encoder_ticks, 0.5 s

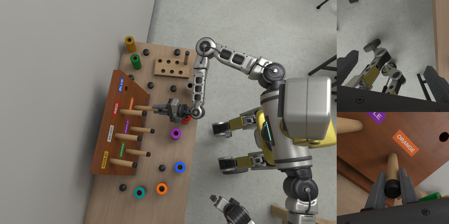R joints 80 41 -106 116 1 -90 51, 543 -195 164, 91 -27 -30, 8 -60 79, 21. L joints 84 79 -77 136 95 -96 104, 299 280 182, 0 0 -100, 73 -68 0, 110. Torso joints 408. Base. Camera 512 81 1228, -3 -23 -97, -99 13 0
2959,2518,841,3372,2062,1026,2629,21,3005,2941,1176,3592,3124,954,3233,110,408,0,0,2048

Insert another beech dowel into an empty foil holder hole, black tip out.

2951,2511,846,3296,2060,1097,2625,10,3004,2935,1174,3585,3123,953,3232,110,407,0,0,2048
